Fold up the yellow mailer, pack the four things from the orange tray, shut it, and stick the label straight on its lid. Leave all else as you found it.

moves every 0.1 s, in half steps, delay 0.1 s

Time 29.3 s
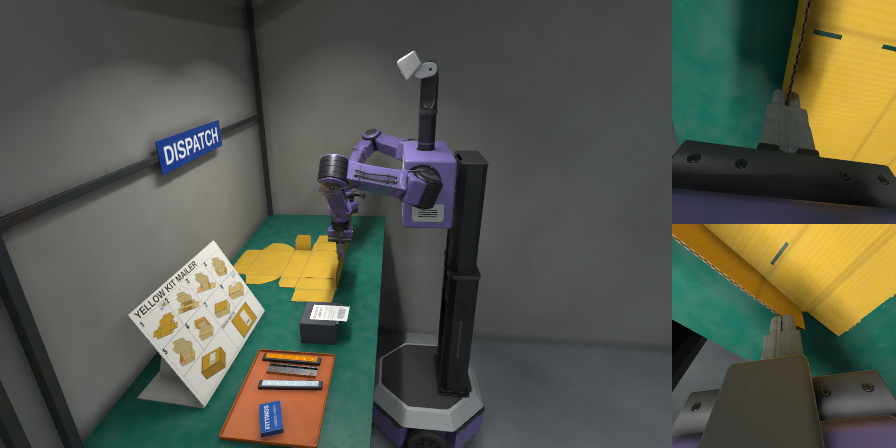C522 R508670657499600500431500572000e541584728 L499679603499600500401499514003e495572538

hold
hold
hold
hold
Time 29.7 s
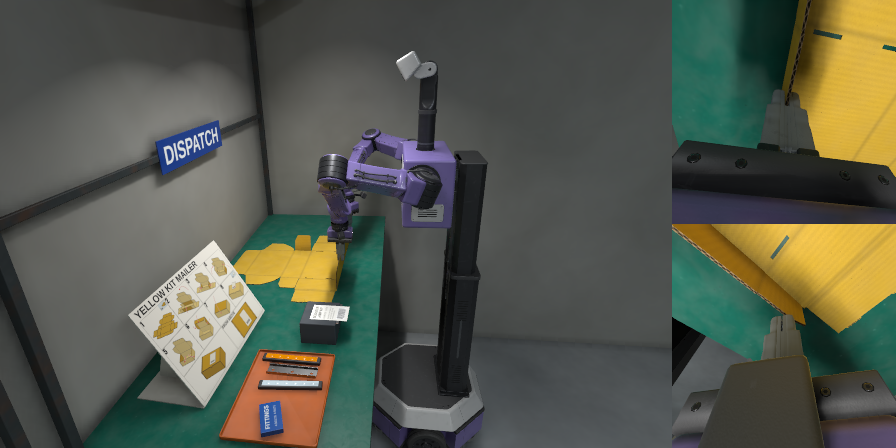C522 R508670658500600500431500572000e541584728 L499680603500600500401500514003e495572538

R503500499 L503498499
R504500500 L502498496
hold
L501500498
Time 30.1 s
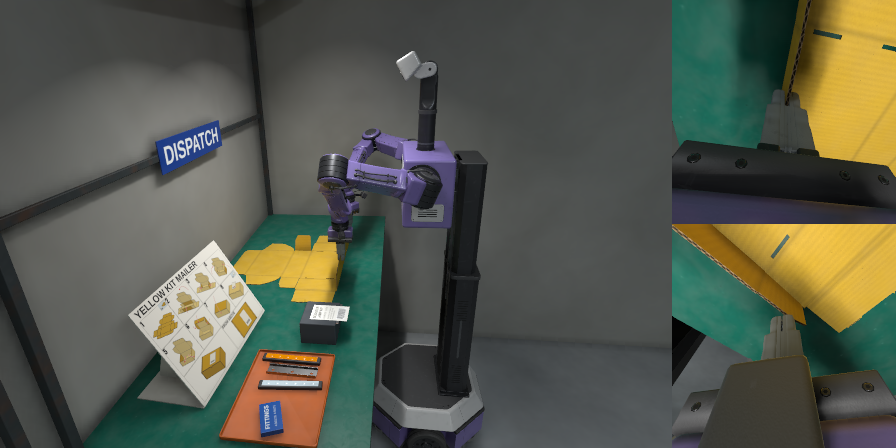C522 R508670658500600500431500572000e542584728 L499679603500600500401500514003e496572537

hold
hold
R523514504500488500500 L500506500
R545530506500474500500 L500510500
R545550506500464500500 L500514500
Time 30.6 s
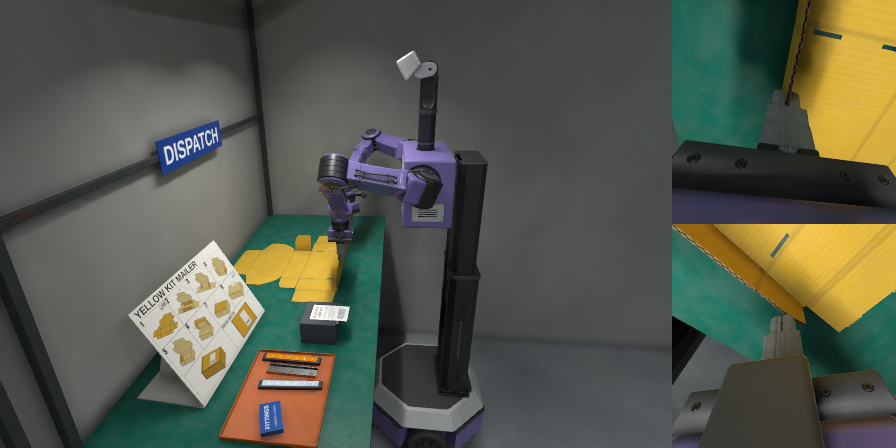C522 R509671658500600500429500571000e542585728 L499680603500600500401500514003e496572538

R516558504500462500500e497536501 L500514500
R472546510500460500500 L500516500
R438526514498458499500
R416508509498456499500
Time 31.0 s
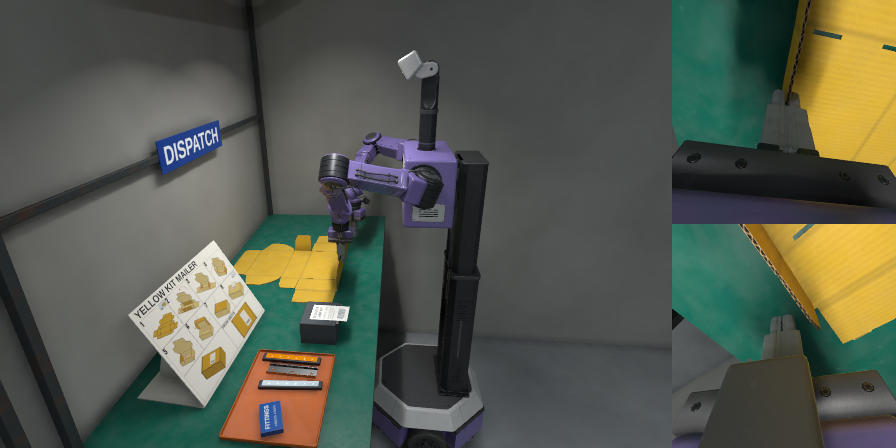C522 R512680659500600500413500549000e542590728 L499680603499600500401499514003e495572538

R414502494500456500500
R421500470500456500500e448504458
R430500453499458502500e446510452
R448500440499458502500e447512451
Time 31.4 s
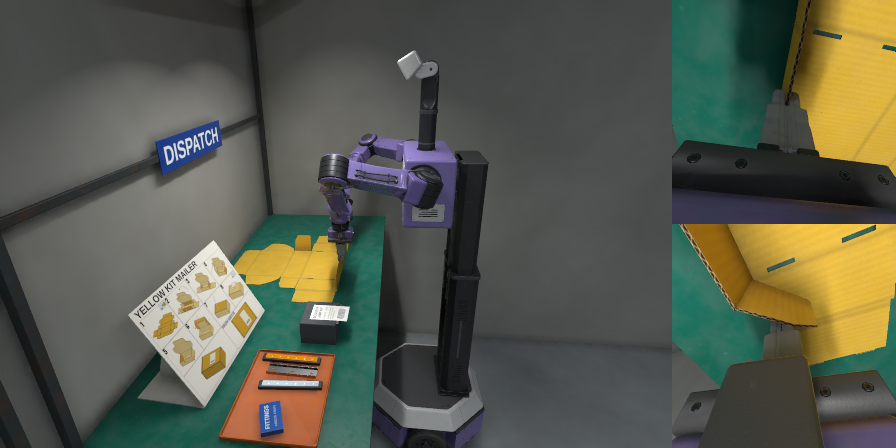C522 R497681657501600500403501523000e533591722 L499680603499600500401499514003e495572538

R466500433499456502500e453510449
R488500430500456500500e458508452
R507500429500456500500e466508458
R527500433499456502500
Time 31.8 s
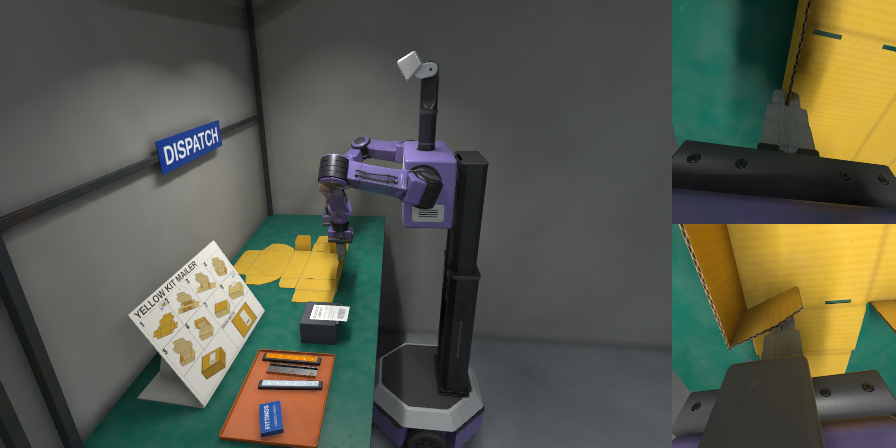C522 R492681645501600501400501496000e525592713 L499680603499600500401499514003e496572538

R542500441499456502500
R535500460498460499500
R515500485498462499500
R483500518498464499500 L497516501
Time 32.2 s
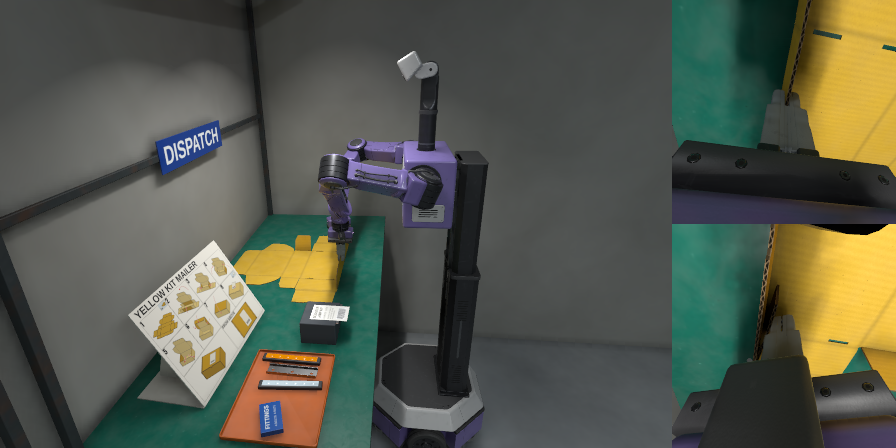C522 R498681636500600501405500470000e522593709 L499680603499600500401499515003e495572538

R461498542498464499500e520506529
R451492569499462497500e532508542
R454486575499460497500
R451480560497458494500
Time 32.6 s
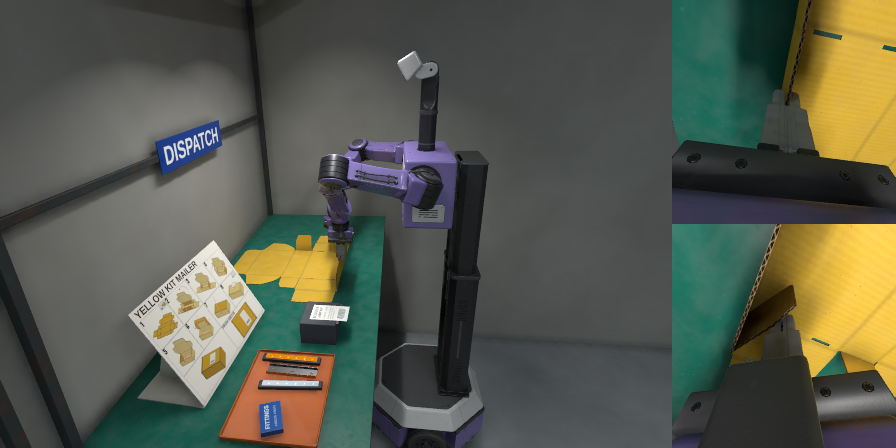C522 R492680643500600500415500448000e527593715 L499680603500600500401500515003e495572538

R443476537495458488500
R433472523495458484500
R432472520495460484500e484504480
R432472520494460485500
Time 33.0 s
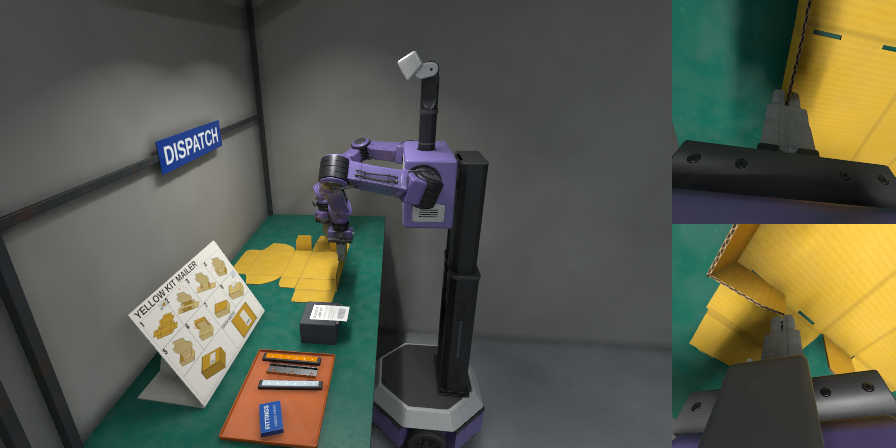C522 R482675651508600498432504427000e526593714 L499680603500600500401499515003e495572538

R432476520493460485500
R428486515493458485500
R425496512490458485500
R424502511489458487500
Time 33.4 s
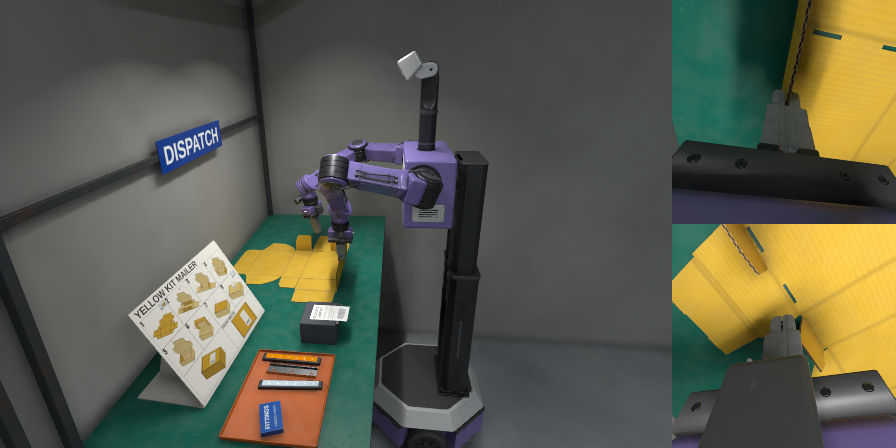C522 R470671654518598497453506412000e521595706 L499680603500600500401499515003e495572538

R422502510489460487500
R422504510489460487500e465534410
R427504508489462487500
R451504507493474492500
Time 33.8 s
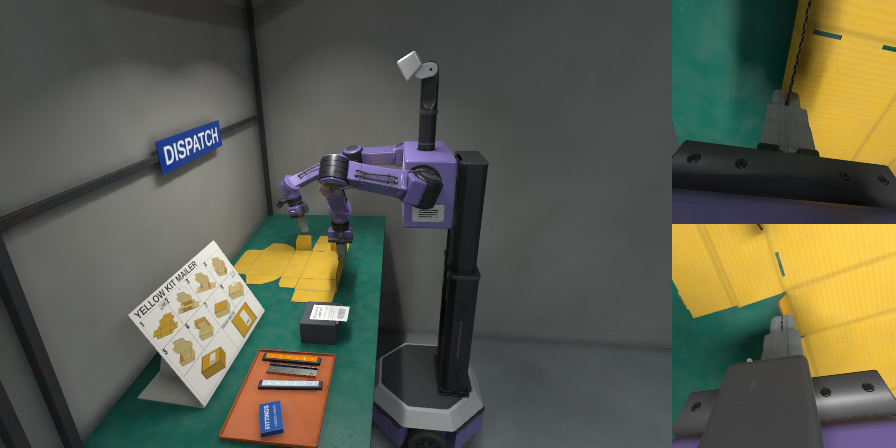C522 R458671655527596496474503403000e515598695 L499680603500600500401500515003e495572538

hold
hold
hold
hold
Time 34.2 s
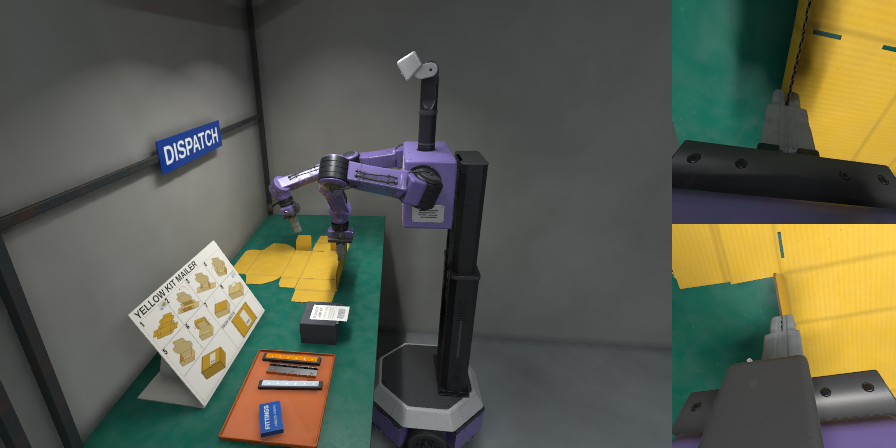C522 R452671656531595496486500401000e513602685 L499680603500600500401500515003e495572538

R497504501500500500500
hold
R497504501500500500540
R497504501500500500540
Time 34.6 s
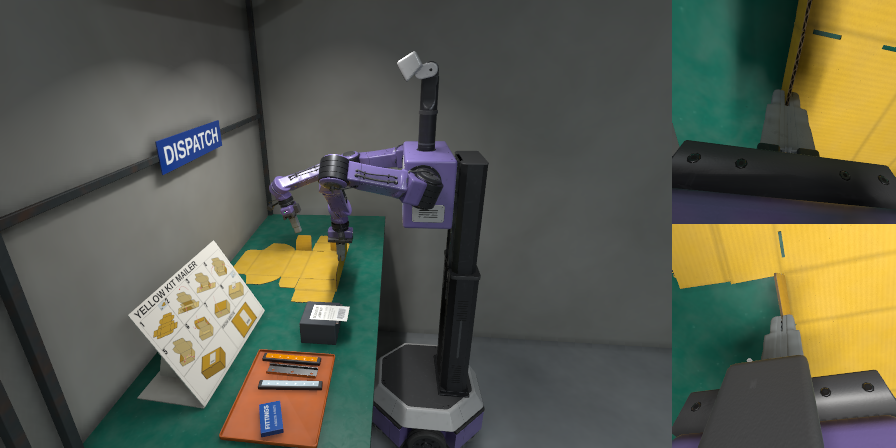C522 R452671656531595496486500401011e513602686 L499680603500600500401500515003e495572538

R498514499500500500534
R499532497
R499546497
R499552497500502500500
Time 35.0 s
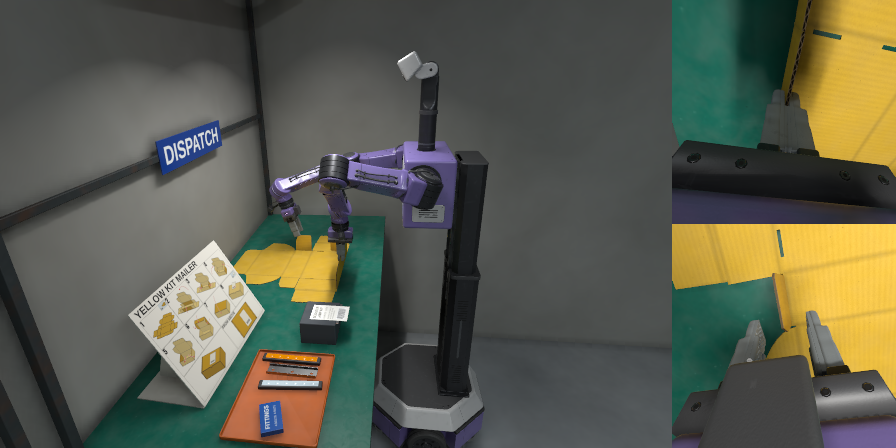C522 R453675656531595496486500401045e513604684 L499680603500600500401500515003e495572538

R499542497
hold
hold
hold
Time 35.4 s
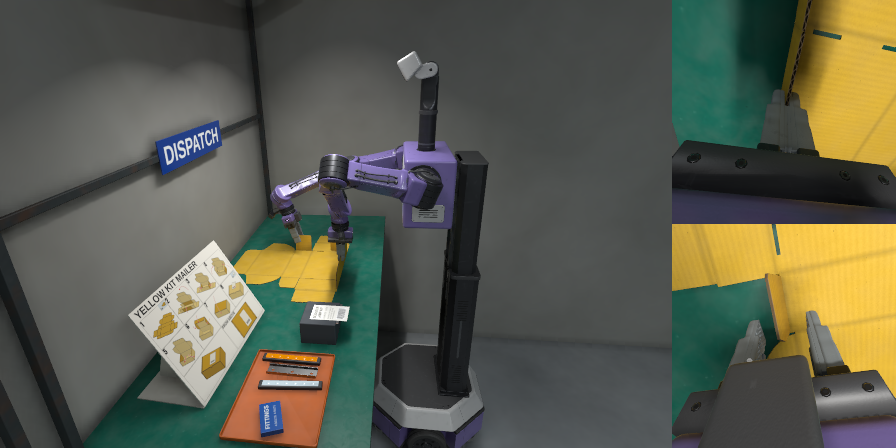C522 R453680655531595496485500401045e513606682 L499680603500600500401500515003e495572538

hold
hold
R495504502
R494504503
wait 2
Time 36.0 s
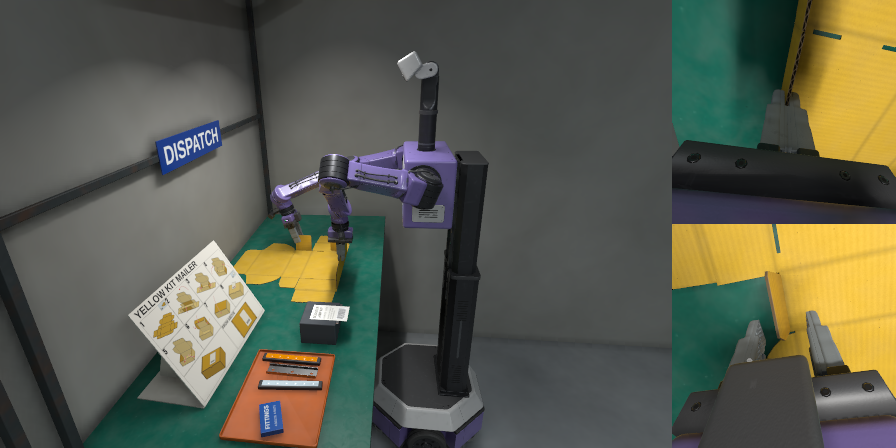C522 R452681656531595496485500401045e513606682 L499680603500600500401500515003e496572538

hold
R497502501500500500460
R497502501500500500460
R497502501500500500460
R497502501498500499487
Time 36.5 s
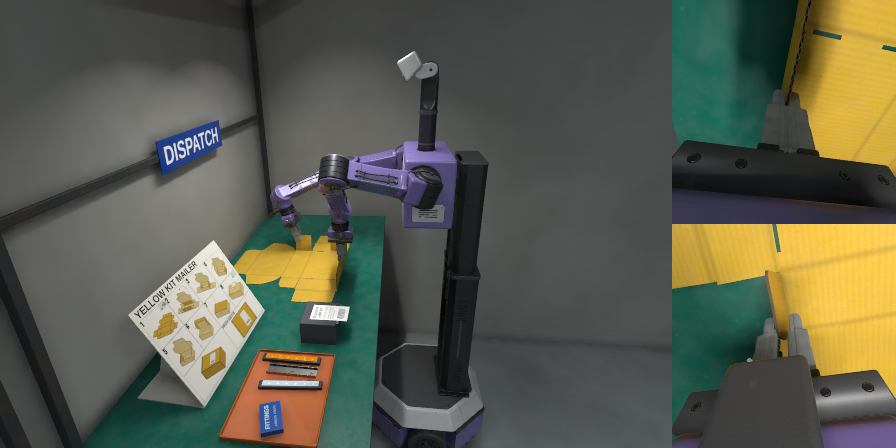C522 R452681656530595496485500401002e513606682 L499680603500600500401500515003e495572538

R499500502501500503500
R508492502503500515500
R518484501505500528500e524468602
R528480499507500538500e533464614
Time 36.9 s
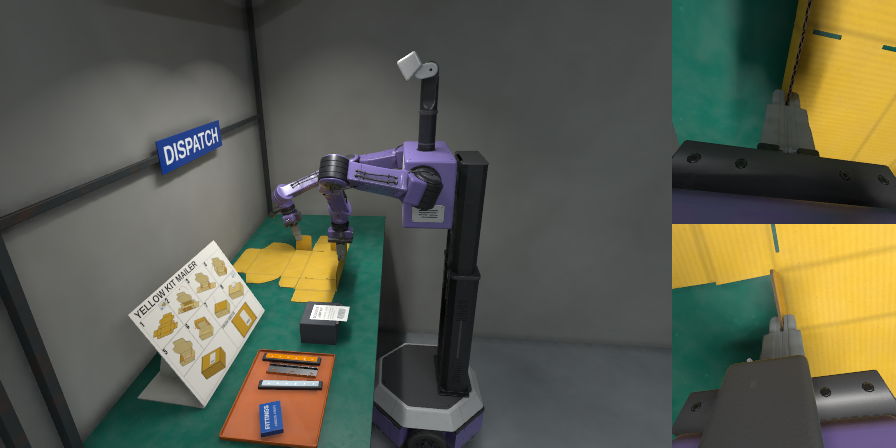C522 R453679655522598497485500401002e515603691 L499680603500600500401500515003e495572538

R532480499506500540500
R536484497505498537500
R537488495505498537500
R541494493506498535500
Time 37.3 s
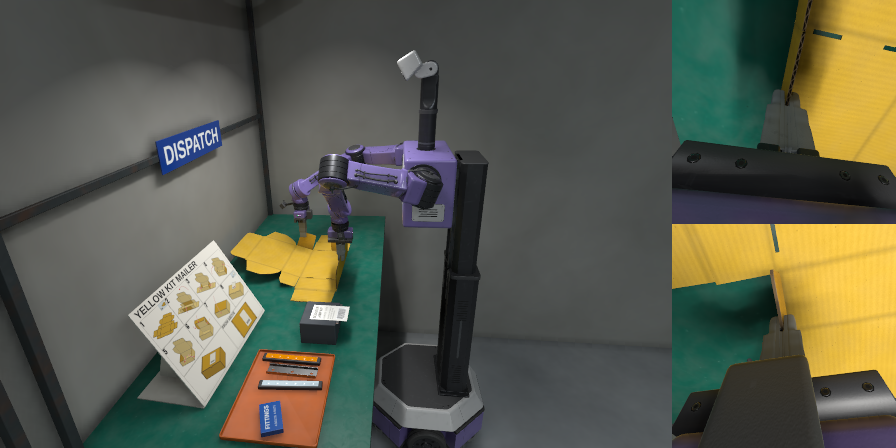C522 R459676655495600502483501401002e522597708 L499680603500600501401500516003e495572538

R543496492505496537500e536490551
R546500491504496534500e533500543
R547504489502496533500
R547508489503496531500
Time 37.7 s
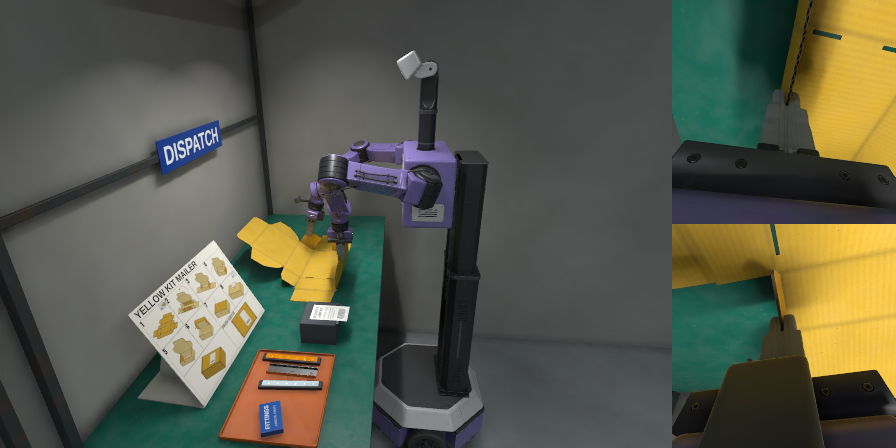C522 R465675655468594506483501401002e528596716 L499680603501600500401500516003e495572538

R548514487505496532500
R548520487505496532500
R547526489505496532500e517532514
R544532490503494531500
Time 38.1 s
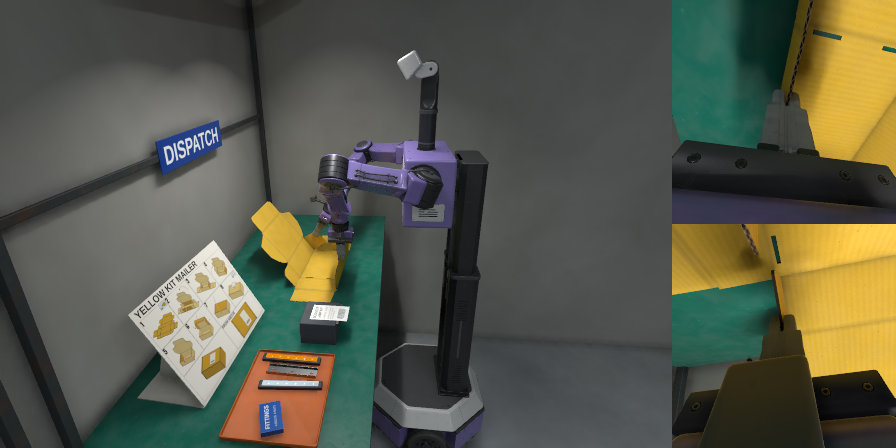C522 R472675653444582510483500401002e532598720 L499680603500600500401500516003e495572538

R542538491504496530500
R539542492506496531500
R533546490505496528500
R520544493502496517500
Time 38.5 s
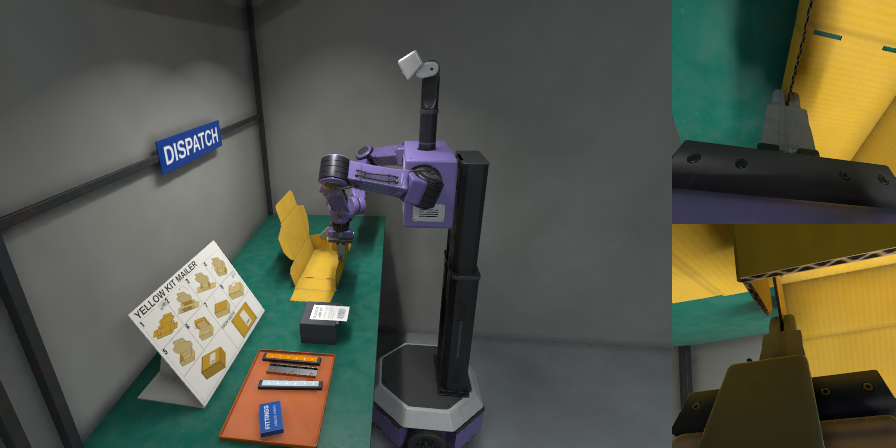C522 R479678652426566512484500401002e534606720 L499680603500600500401499516003e495572538

R507540495
hold
hold
hold
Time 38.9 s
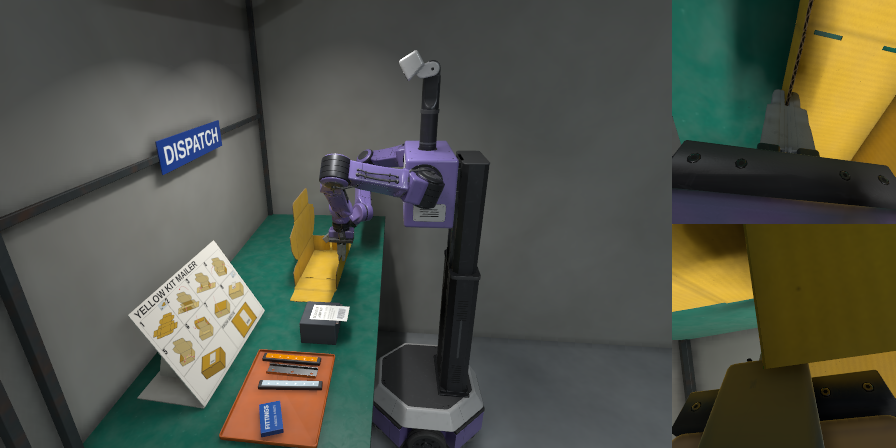C522 R481680652423563512484500401002e534609719 L500680603499600500401499516003e495572538

L493514501499494497510
L493506501499496497506
L496470500501500498500e508482486
L494432494502506501500e517462464
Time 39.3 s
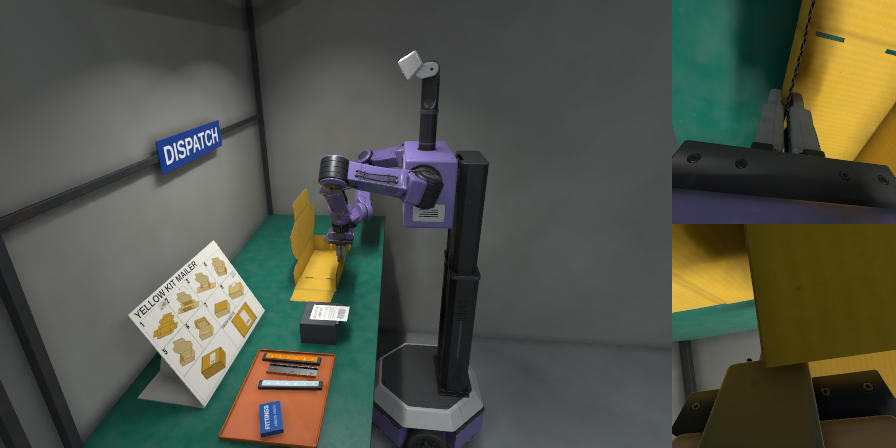C522 R481680652424563512484500401002e534609719 L499681603500600500401500515008e495573538

R496524500 L464430474513506505500
L432458449524504506500
L409492430535504508500
L406514421536504508500
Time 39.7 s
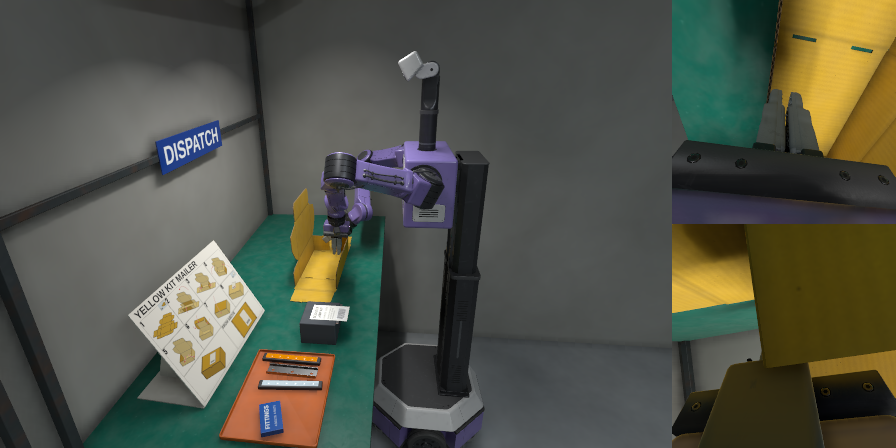C522 R481680652424563512484500401002e534609719 L490670596496599513402494518007e501570519

L409524421535504510500e559564371
L412526420535504510500e565568385
Re500508496 L410526419535504510500e569568403
L410528419535506510500
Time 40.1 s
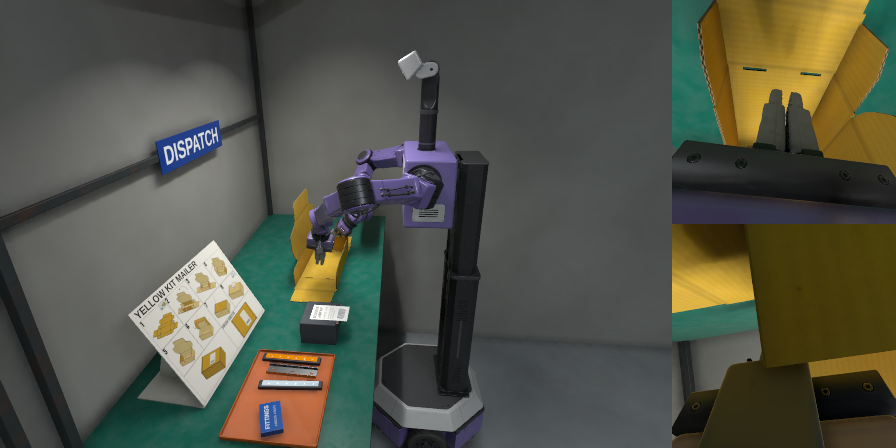C522 R481680652424563512484500401002e534608719 L475674581491593535403484518007e512582497

L407532429534506509500
L402534442529504509500
L396542469523504508500
L397548496516504504500
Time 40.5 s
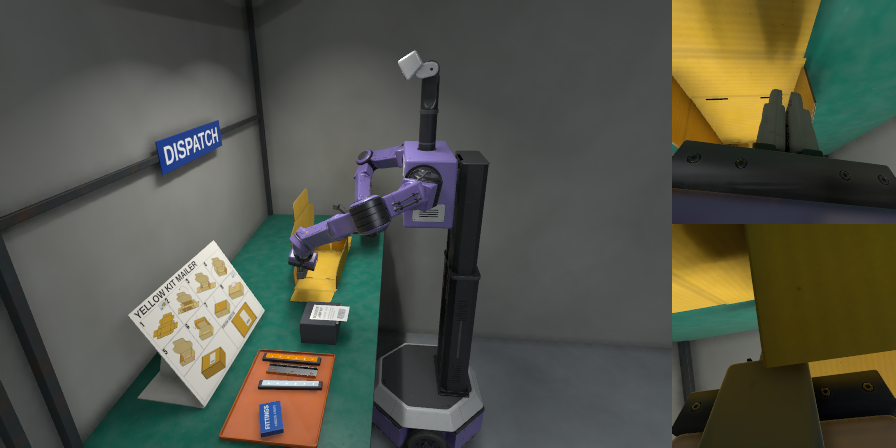C522 R481680652424564512484500401002e534609720 L458680570488584553404476517007e517591492

L423544540510502503500
L461532568
L516514559497500505500e483494518
L557502529493498508500
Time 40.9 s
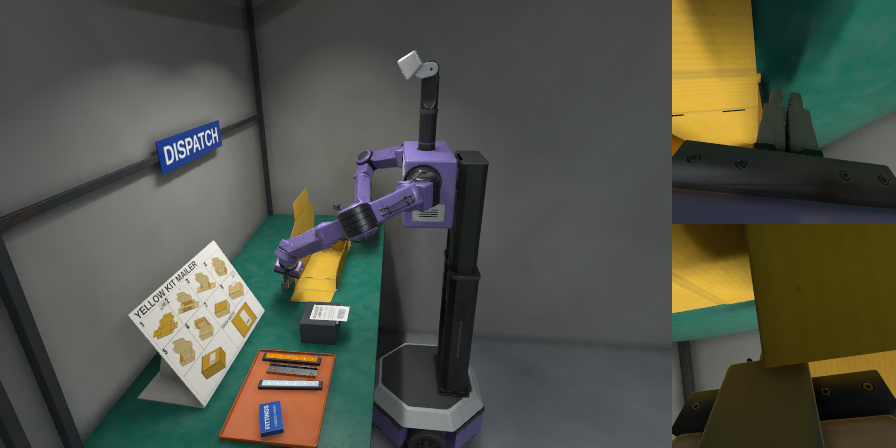C522 R481680652424564512484500401002e534609720 L449686577487582556405473517007e509596500

L574498520489496512500
L564500524483494514500
L554502527479494514500
L550502534477492513500
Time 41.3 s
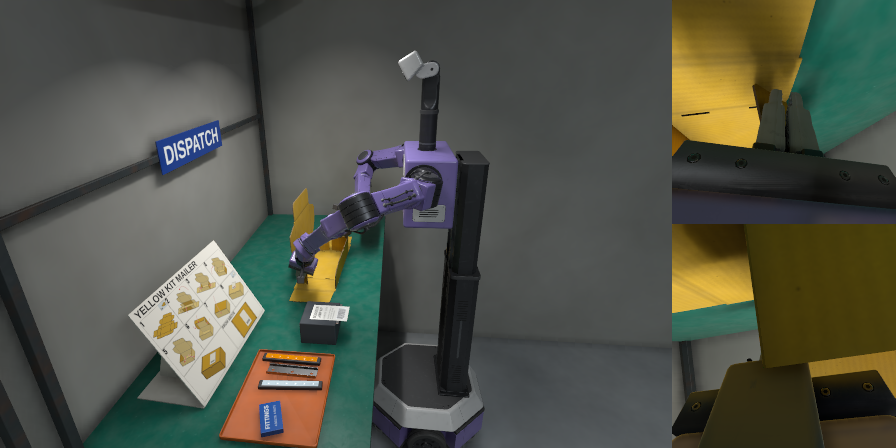C522 R481680652424564513484500401002e534609719 L462685580478585548407467516007e509585500

L548504542473490512500
L539502553470488513500
L532500567465486510500
L518500576464486508500
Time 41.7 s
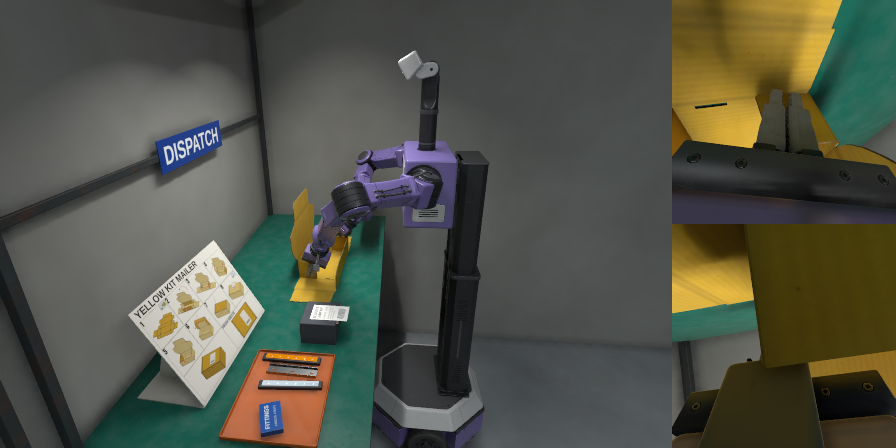C522 R481680652424564512484500401002e534609720 L470685588468590530409462516007e503584509

L503500582462484507500
L479502580468488505500
L458500577477492504500
L455500557
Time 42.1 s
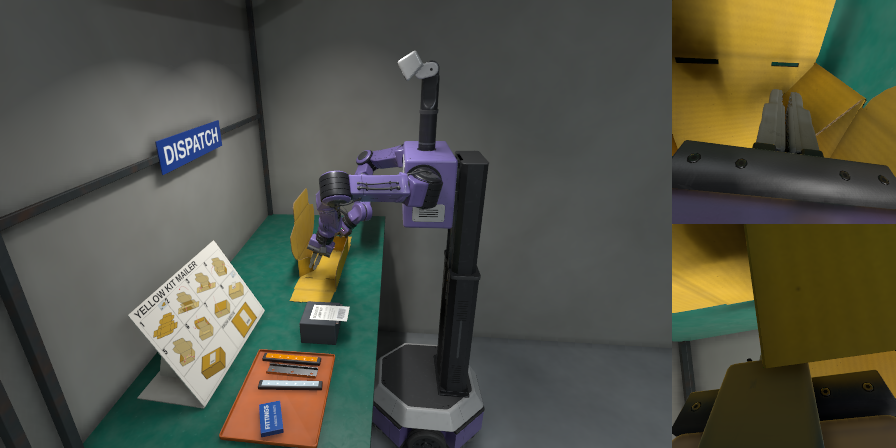C522 R481680652424564512484500401002e534609719 L468685602463593508409462516007e494582533

L471500532
hold
hold
L499502497499500497500e500506491
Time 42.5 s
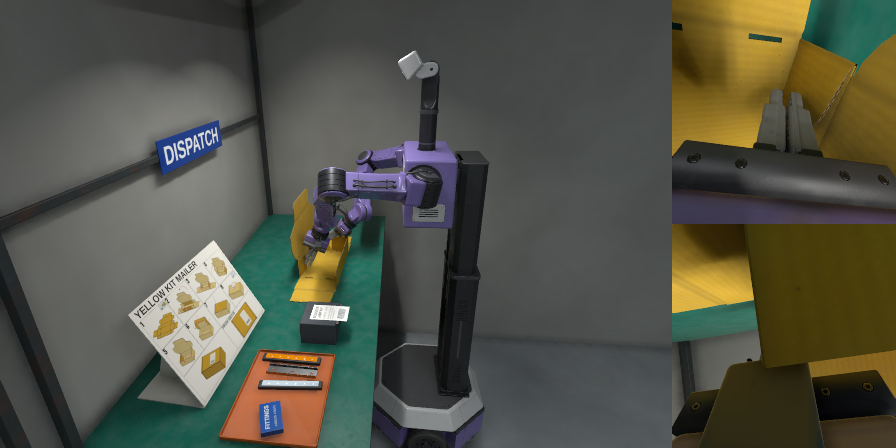C522 R481680652424564512484500401002e534609720 L465685606463593507409462516007e494582537

L521494470498500492500
L542484436497500485500
L545464413496502475500
L538450409493504467500e535456410
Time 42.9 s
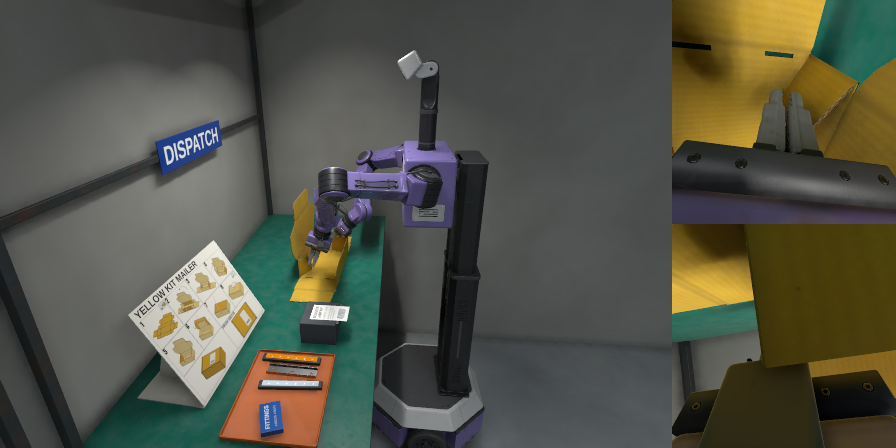C522 R481680652424564512484500401002e534609719 L470683599468595506407468517007e494581532

L539442421492510464500e539462416
L555450432492516464500e539472424
L579464443491524470500e536478438
L599482447493530476500e536488442
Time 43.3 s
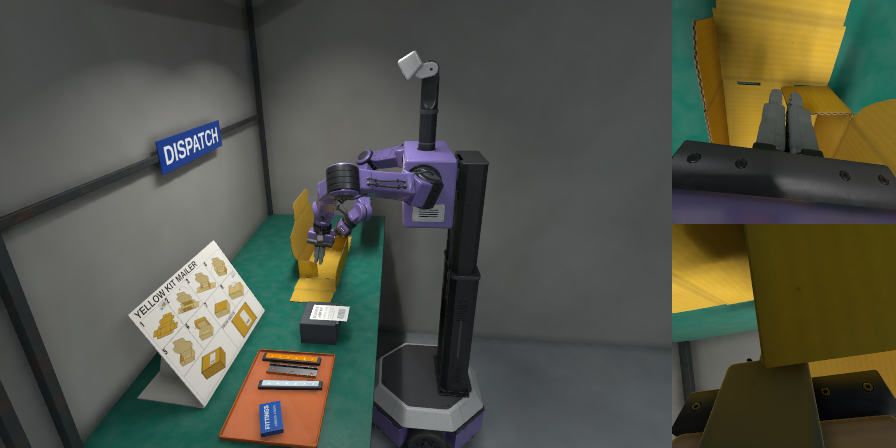C522 R481680652424564512484500401002e534609720 L481672584490599503404490527007e503573514

L609500450493532483500e533494447
L605516450494532485500e529508452
L577542463496532491500
L542562477498530495500
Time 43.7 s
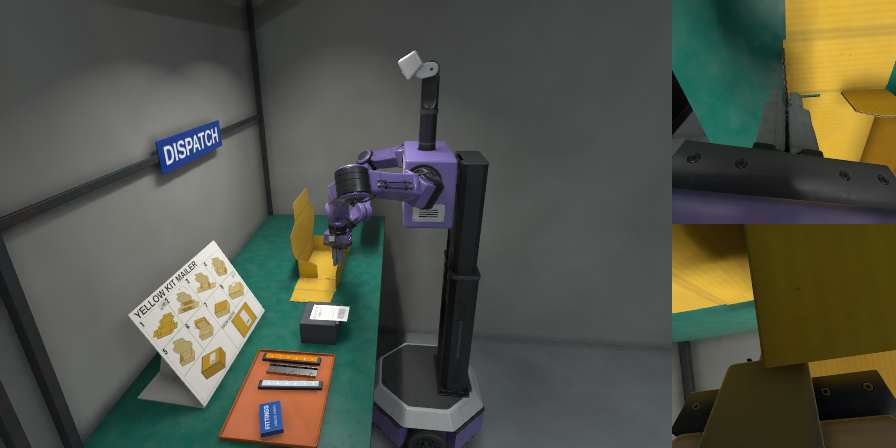C522 R481680652424564512484500401002e534609719 L499674575499600501411499546007e508573505

L486556492499528497500
L438530505499528497500
L412508523500528500500e479510530
L412502541500528500500e472512544
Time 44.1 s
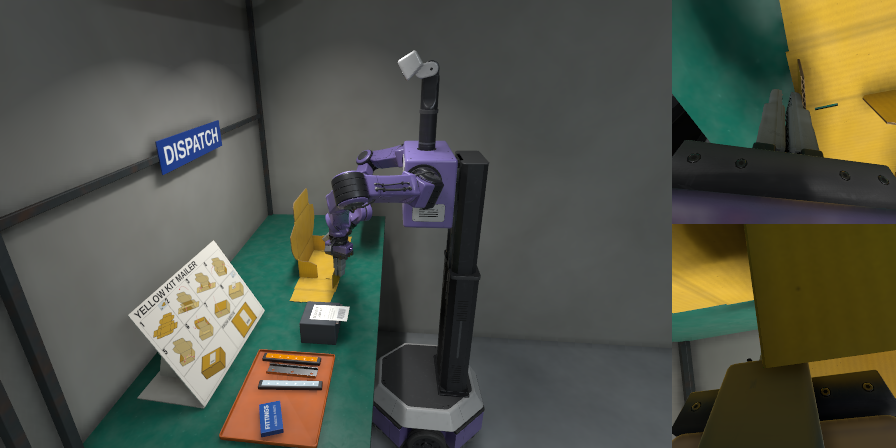C522 R481680652424564512484500401002e534609719 L493681575500600500421500561007e505577508

L428502561500528500500e466514554
L446500578500528500500
L482502591500530500500
L514502592502530501500
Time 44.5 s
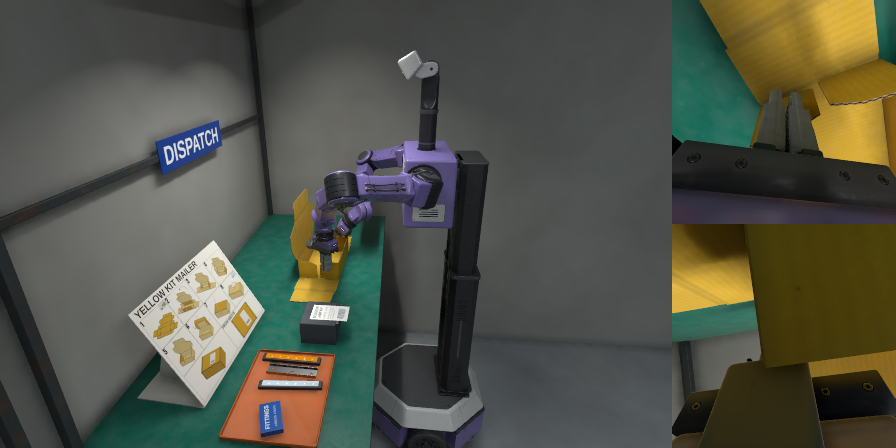C522 R481680652424564512484500401002e534609719 L484681588500600499433501574007e498579520

L543502580502530501500e479504564
L556502565502530501500e486504547
L546502541501528498500
L518500517501524498500
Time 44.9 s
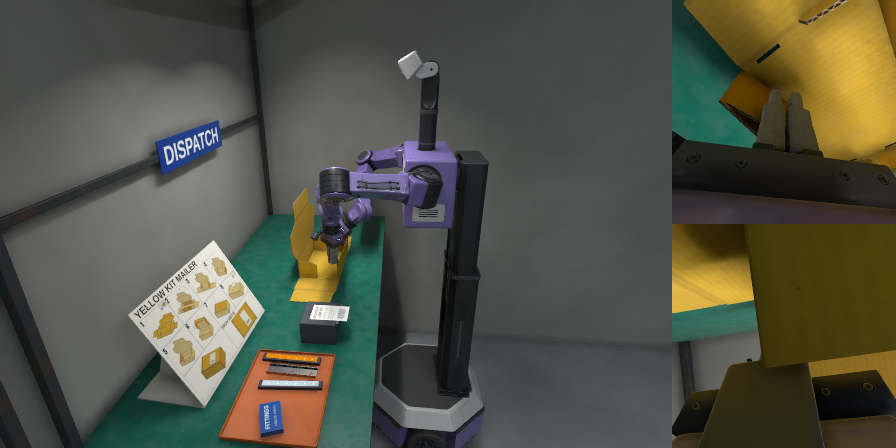C522 R481680651424564511485500401002e534609720 L493681600499600500449500586007e495580531

L481500489501520498500
L452498467501520498500
L435494439500522500500
L435492419500526500500e526506419
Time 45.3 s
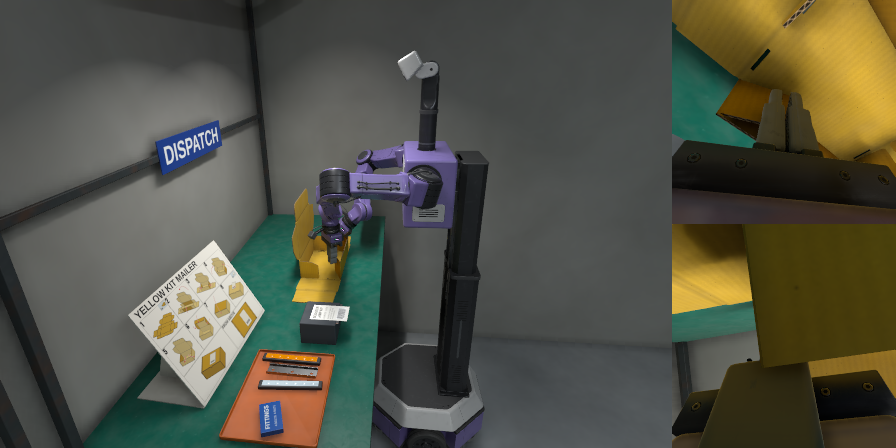C522 R481680651424564511486500401002e534609720 L487680596500600500461500592007e496580526

L452496401500528500500e535508410
L466506390500530500500e545514401
L475514388500532500500e549514410
L474518393498534499500e550518418
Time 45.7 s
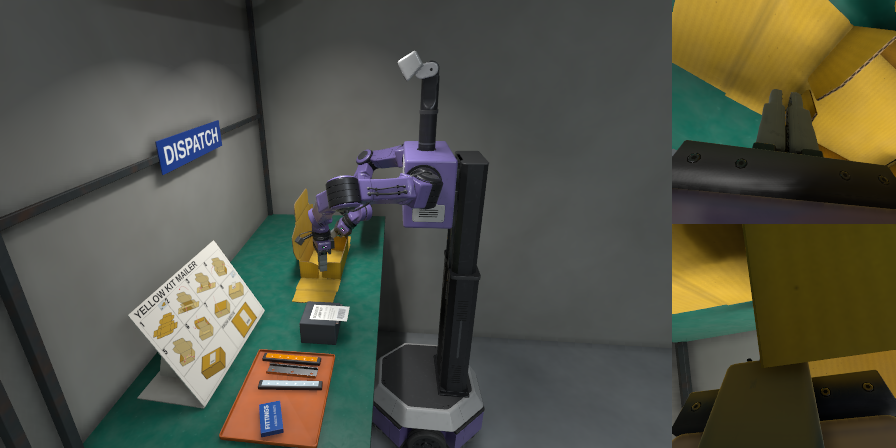C522 R481680651424564511486500401002e534609720 L480680577499600501478499598007e504582508

L471524400498536499500
L467530407498538499500
L462534411498540499500
L462534415498540499500
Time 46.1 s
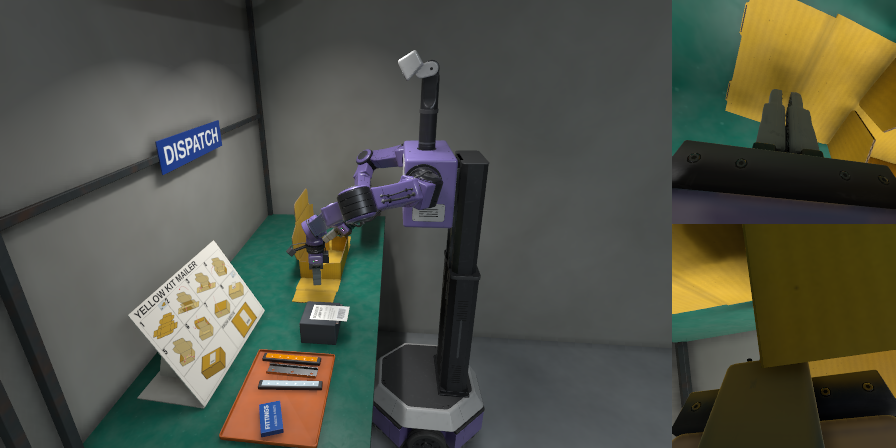C522 R481680651424564511486500401002e534608720 L475684559500600500502500600007e511586498

L462532415500540500500e533524465
L464530419500538500500
L474522443500526500500
hold
